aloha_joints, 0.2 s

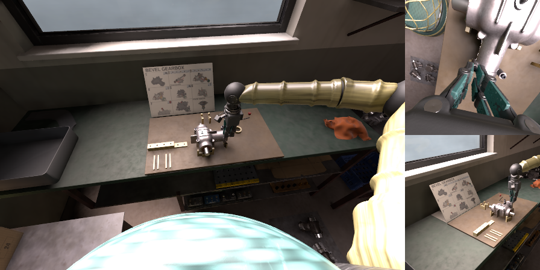R joints 97 45 72 113 89 76 -30, 673 -150 124, 0 0 -100, 99 13 0, 9. Torso joints 709. Base. Head -2 49. Camera 128 -3 735, 66 -2 -75, -3 -100 0
[1.689, 0.786, 1.257, 1.973, 1.559, 1.333, -0.525, 0.08, 0.709, 0.000, 0.000, 0.000, -0.031, 0.851]

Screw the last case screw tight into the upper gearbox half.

[1.686, 0.789, 1.262, 1.975, 1.559, 1.333, -0.486, 0.00, 0.708, 0.000, 0.000, 0.000, -0.030, 0.851]
